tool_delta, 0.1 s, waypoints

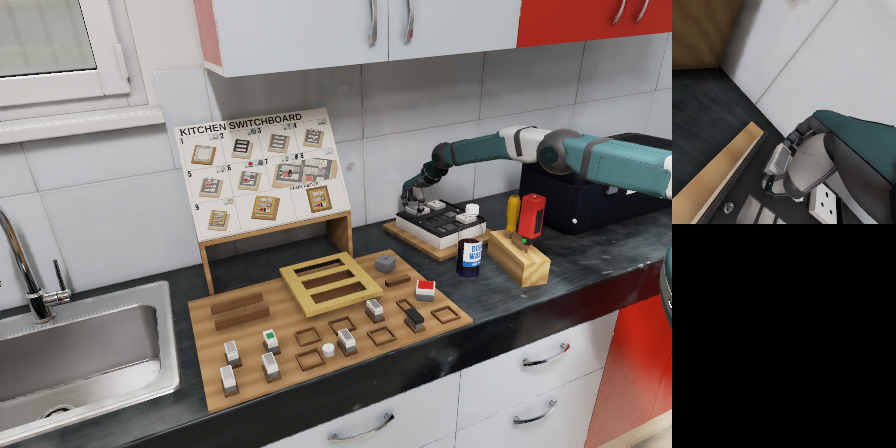R 217 577 1320, -2 100 1, -51 -2 86, 31, tips 16 16 124, 15 78 125, 6 44 64. Base. Camera 652, -2 42 91, 100 6 0

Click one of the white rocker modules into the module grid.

R500500503500500500506t500495500i500503500m500500505 B500500500
